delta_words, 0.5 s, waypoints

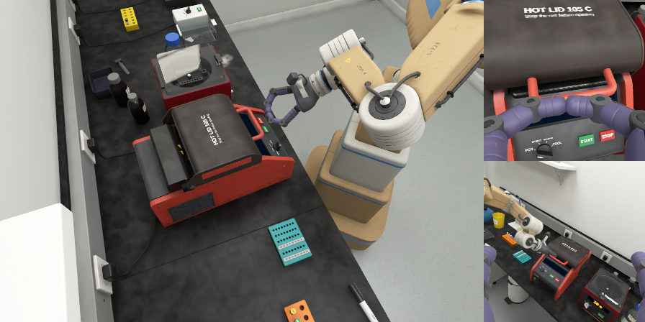R 374 193 953, -57 19 -80, -82 -20 54, 126, tips 0 -74 146, 0 74 147. L 60 617 530, -79 61 -9, -22 -15 96, 0, tips 0 8 130, 0 -5 130. Camera 878, -1 85 53, 100 1 0

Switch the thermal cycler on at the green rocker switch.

R away 1 L right 106 down 118 away 8 tipnear 4 ccw 7 tipright 3t500498499i500502498
